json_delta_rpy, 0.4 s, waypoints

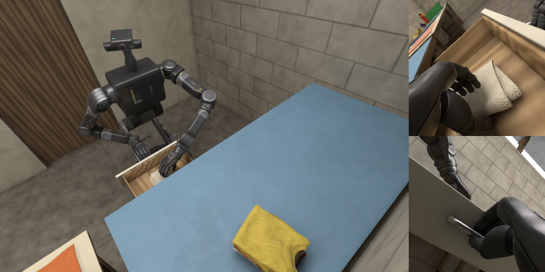R 304 -150 712, 88 0 -47, 47 0 88, 0, tips 15 42 123, 20 51 124, 4 49 124, -13 53 122, -28 57 110. L 466 -119 720, -1 -23 -97, 5 97 -23, 53, tips 15 -13 125, 21 -80 126, 4 -80 126, -13 -81 122, -28 -83 109. Base. Camera 1264 -354 1712, -61 39 -69, 61 79 -9

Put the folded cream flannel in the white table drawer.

{"right": {"position": {"x": -1.1, "y": 1.4, "z": 2.1}, "rotation": {"roll": 0.4, "pitch": 0.0, "yaw": 0.0}, "thumb": {"thumb_x": 3.7, "thumb_y": 24.2, "thumb_z": -11.7}, "index": {"index_x": -0.3, "index_y": -10.9, "index_z": -4.9}, "middle": {"middle_x": -0.1, "middle_y": -3.4, "middle_z": -2.0}, "ring": {"ring_x": 0.7, "ring_y": -4.1, "ring_z": -1.7}, "little": {"little_x": 0.8, "little_y": -2.6, "little_z": -0.7}}, "left": {"position": {"x": 0.1, "y": 3.7, "z": 2.9}, "rotation": {"roll": 5.2, "pitch": -0.3, "yaw": -0.3}, "thumb": {"thumb_x": 0.0, "thumb_y": -0.4, "thumb_z": 0.0}, "index": {"index_x": -0.1, "index_y": 0.3, "index_z": -0.2}, "middle": {"middle_x": 0.0, "middle_y": 0.6, "middle_z": 0.0}, "ring": {"ring_x": 0.1, "ring_y": 0.3, "ring_z": 0.3}, "little": {"little_x": 0.1, "little_y": -0.2, "little_z": 0.0}}, "base": {"forward": 0.2, "left": 0.0, "turn_left": 0.0}}
